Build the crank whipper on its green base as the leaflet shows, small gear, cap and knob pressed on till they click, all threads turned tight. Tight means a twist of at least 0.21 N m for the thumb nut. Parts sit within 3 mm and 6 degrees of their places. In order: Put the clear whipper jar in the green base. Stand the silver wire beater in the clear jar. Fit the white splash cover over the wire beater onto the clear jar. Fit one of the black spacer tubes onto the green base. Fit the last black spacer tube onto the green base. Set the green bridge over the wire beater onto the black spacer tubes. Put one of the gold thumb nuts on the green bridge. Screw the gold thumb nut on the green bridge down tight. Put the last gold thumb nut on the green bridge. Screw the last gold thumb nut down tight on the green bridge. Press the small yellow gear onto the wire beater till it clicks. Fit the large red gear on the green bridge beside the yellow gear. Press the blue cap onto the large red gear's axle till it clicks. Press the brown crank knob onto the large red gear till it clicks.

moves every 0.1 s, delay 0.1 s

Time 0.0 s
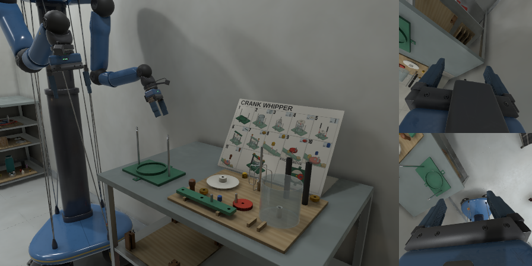C515 R396535491514599495412510453094e334508545 L456576603537590480524512596094e364531653

hold
R494504498499501500500 L499499499498497502500
R486511495497503499500 L497498497494493505500
R474519493495505499500 L495496494490487508500
R463525491493507498500 L493493492487482512500
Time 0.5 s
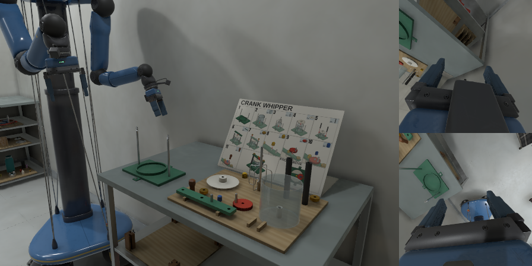C515 R392539490515599492411510456094e332510546 L455576602534591477516519597094e364531652

R456527492492508498500 L492491491486480514500
R453525494491508499500 L492490491485479516500
R451522497490508499500 L492489491485479517500
R451519500490508500500 L492487491486480517500
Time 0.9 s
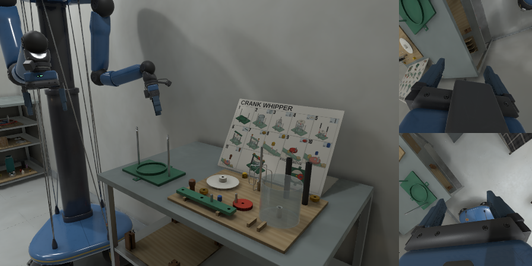C515 R373550487515596478406507466094e317522554 L451572598523591465479539590094e366532651

R450516503491508500500 L492486490487480518500
R449512505491508500500 L492485490487481519500
R448508508490508501500 L491483491488481519500
R448504512490508501500 L491481492489481520500
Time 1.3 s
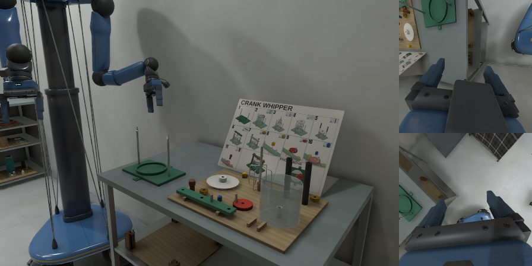C515 R350556488512592462403503477094e301530569 L448565593511587452443545569094e368532649

R455501512492506501500 L492483493490485518500
R466499510494505501500 L494487496493489514500
R480499507496503501500 L496492497496493509500
L499496498
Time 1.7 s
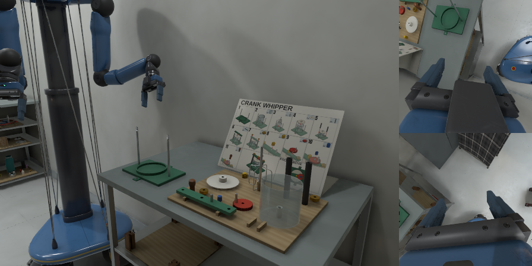C515 R332557493508587451401500485094e290533585 L445558591501582442420536548094e370532647

R500500499
hold
hold
B500499501
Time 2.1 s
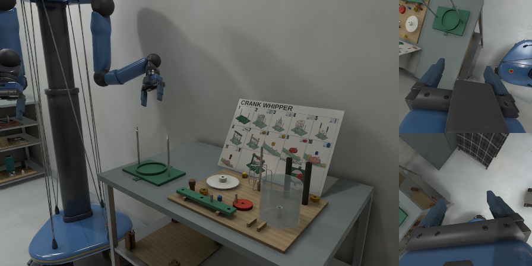C515 R331557493507587451401500485094e289533586 L445558590501581442419535547094e371533647

L500500501 B502496504
B503492508
B505488512
L499500498500500500500 B507484516
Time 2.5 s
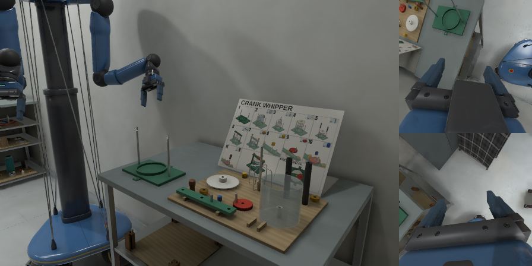C515 R333556492508587451401500484094e288533584 L444558591502581442418535546094e369533646

B509480521
B510476525
B512473528
B514470531
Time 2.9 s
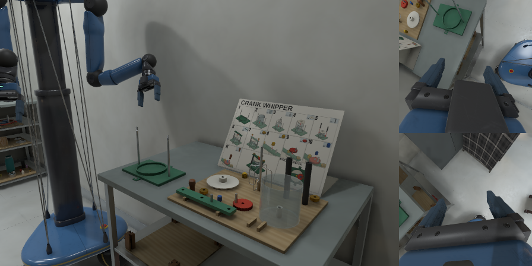C515 R336557484511587451403500477094e286533575 L441558591506581442415535540094e363533641

B515466535
B516462539
B518460542
B520457545
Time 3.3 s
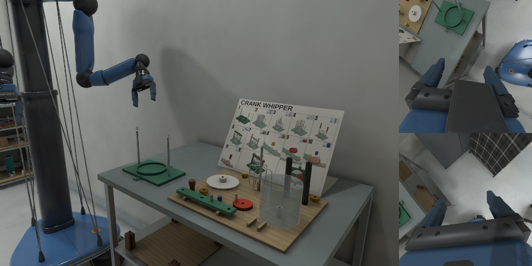C515 R344557472517587453406500466094e283533557 L435558590512581443411535530094e353533632

B522454548
B523451552
B524449554
B525446557
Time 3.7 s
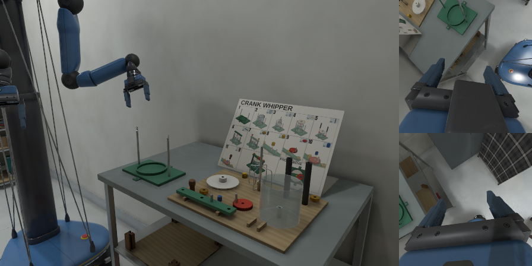C515 R356557457524587456412500452094e283533533 L428558588521581446408535516094e341533617

B527444559
B528442561
B528440562
L501500499 B529438565
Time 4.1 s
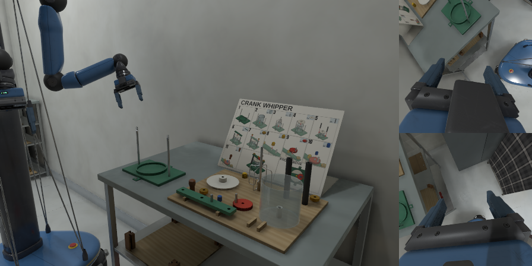C515 R373557442531587461422500437094e288533504 L421558584531581450406535499094e330533597

B530437567
B531437567
B531436568
B532434570
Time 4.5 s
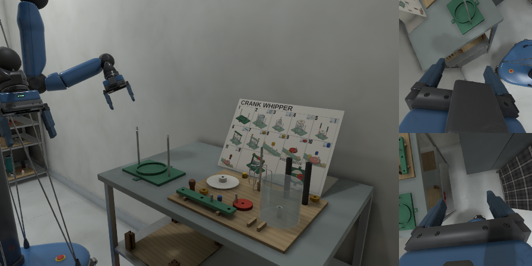C515 R396557429539587469437500422094e299533473 L413558578540581458408535480094e321533573

B532434570
B532434570
B532434570
B532433570
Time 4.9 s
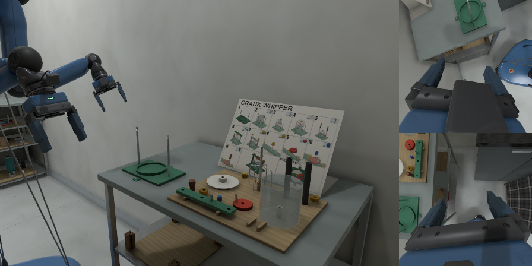C515 R422557422545587478456500410094e318533443 L406558570548581467415535461094e318533545

B532434570
B532434570
B532436568
B531436567
